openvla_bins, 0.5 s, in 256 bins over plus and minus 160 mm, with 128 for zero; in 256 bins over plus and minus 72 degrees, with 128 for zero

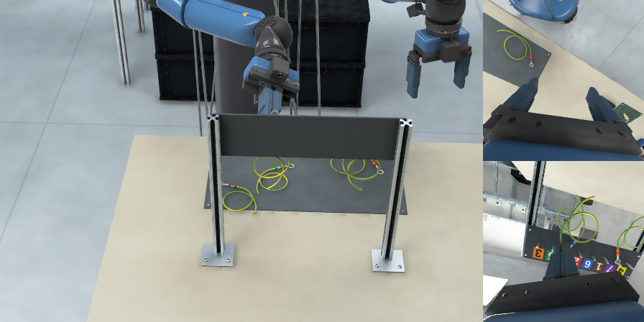R 49 -73 1430, -6 77 -63, 91 30 28, 5. L 395 -154 1633, 4 80 60, 96 -21 21, 94. Camera 1935, -2 -76 -65

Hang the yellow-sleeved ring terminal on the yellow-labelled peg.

225 132 122 128 129 126 0 128 128 128 128 128 128 255
